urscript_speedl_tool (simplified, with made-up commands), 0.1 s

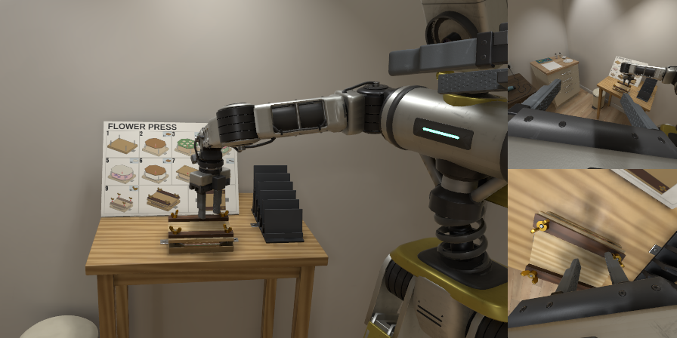R -97 502 1216, 0 100 0, 66 0 75, 45. L 171 35 456, -74 20 64, 67 20 72, 110. Base. Camera 576, 2 29 96, 100 -5 0

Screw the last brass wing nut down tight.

right: speedl(in_tool([-0.006, 0.102, 0.000, 0.01, -0.02, -0.05]), a=5)
right: rq_move(149)
left: speedl(in_tool([0.000, 0.000, 0.000, 0.00, 0.00, 0.00]), a=5)
left: rq_move(0)
set_base([0.000, 0.000, 0.00])
